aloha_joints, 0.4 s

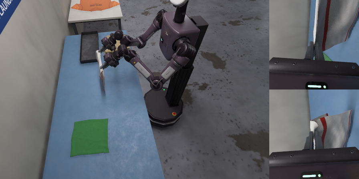R joints 35 7 -37 105 60 -85 -113, 636 -102 296, 79 0 -62, -62 0 -79, 4. L joints 34 10 -37 106 39 -85 89, 637 91 296, 78 0 -62, -62 0 -78, 4. Torso joints 756. Base. Camera 576 941 1105, -13 -59 -80, -98 21 0
[0.600, 0.170, -0.642, 1.857, 0.688, -1.492, 1.546, 0.04, 0.617, 0.119, -0.650, 1.828, 1.053, -1.476, -1.969, 0.04, 0.756, 0.000, 0.000, 0.000]

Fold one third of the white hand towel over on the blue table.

[0.536, 0.158, -0.639, 1.848, 0.684, -1.412, 1.532, 0.00, 0.527, 0.081, -0.608, 1.831, 1.015, -1.377, -1.980, 0.00, 0.756, 0.000, 0.000, 0.000]
